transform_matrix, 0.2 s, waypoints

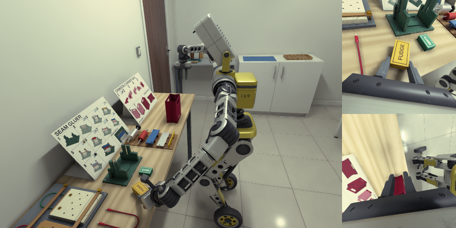R 325 -288 252, -1 0 -100, -100 8 1, 24. L 384 593 26, 65 -44 -62, -56 -83 0, 44. Base. Camera 119 1102 707, 20 -85 -48, -98 -19 -7
right matrix: -0.079 -0.997 -0.005 0.325 -0.997 0.079 0.001 -0.288 -0.001 0.005 -1.000 0.252; gripper: 0.024
left matrix: 0.509 -0.564 0.651 0.384 -0.349 -0.826 -0.443 0.593 0.787 -0.002 -0.617 0.026; gripper: 0.044
base: 0.000 0.000 0.000

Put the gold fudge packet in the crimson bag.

right matrix: -0.079 -0.997 -0.005 0.325 -0.997 0.079 0.002 -0.288 -0.001 0.005 -1.000 0.252
left matrix: 0.508 -0.564 0.651 0.379 -0.348 -0.826 -0.444 0.595 0.788 -0.001 -0.615 0.047; gripper: 0.042
